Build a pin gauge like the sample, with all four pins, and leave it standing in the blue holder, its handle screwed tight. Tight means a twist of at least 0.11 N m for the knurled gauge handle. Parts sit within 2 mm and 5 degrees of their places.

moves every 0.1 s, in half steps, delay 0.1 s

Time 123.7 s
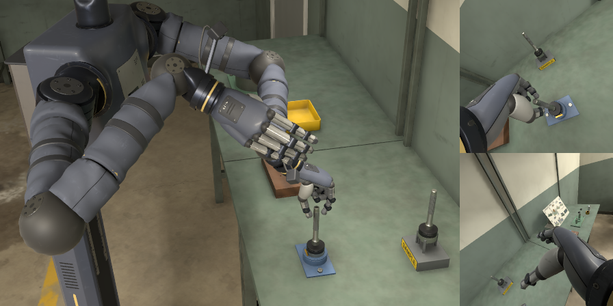C531 R521624478572560535546497411096t515488623i521606624m504606625r487607622l472604602e429631428 L541713534500600499404500471010t516471624i515434625m506457574r490460566l478461560e517654610

L498500501503474501500
hold
hold
L498500501500500500500
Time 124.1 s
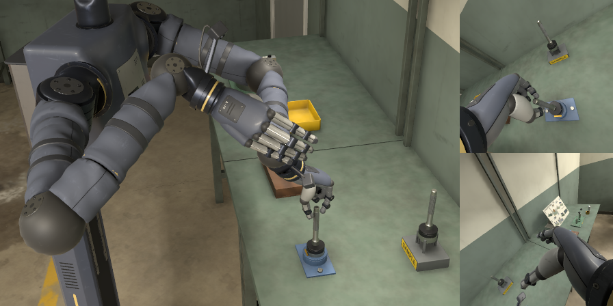C531 R521624478572560535546497411096t515488623i521606624m504606625r487607622l472604602e429631428 L541713534500600500412500453010t516471624i515434625m506457574r490460566l478461560e516656603

Lt499495500i500504500
hold
Lt500495500i501504500
Lt500496500i500504500
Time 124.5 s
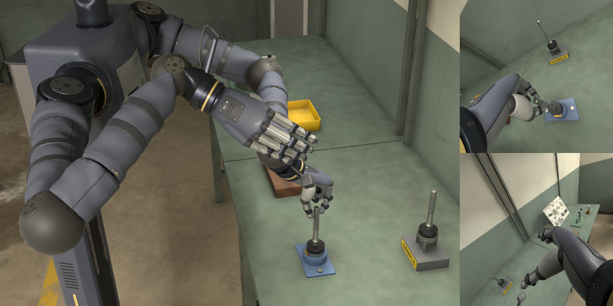C531 R521624478572560535546497411096t515488623i521606624m504606625r487607622l472604602e429631428 L541713534500600500412500453004t515467624i515438625m506457574r490460566l478461560e515656602

Lt500496500i500504500
Lt500501500i500504500
Lt500497499i500503499
Lt501492497i501506497m500500498r500499498l501499498
Lt501487496i501510496m500500497r500500497
